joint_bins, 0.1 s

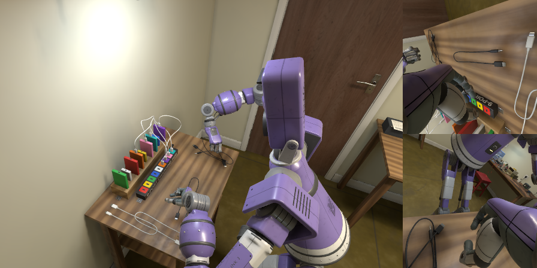R joints 122 61 -114 94 128 -81 -113, 399 -265 101, -2 2 -100, -70 71 3, 13, tips 18 27 106, 17 67 107, 7 43 74, -10 40 66. L joints 60 60 -50 139 39 -58 -66, 457 130 140, 87 6 -48, 22 84 49, 19, tips 15 -29 124, 24 -64 125, 6 -64 125, -10 -40 66. Torso joints 400. Base. Camera 175 666 1049, 24 -71 -66, -92 -38 8

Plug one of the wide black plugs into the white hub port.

129 124 126 132 122 121 115 34 128 128 128 128 128 128 128 128 128 128 128 128 128 128 128 128 128 128 128 51 128 128 128 128 128 128 128 128 128 128 128 128 128 128 128 128
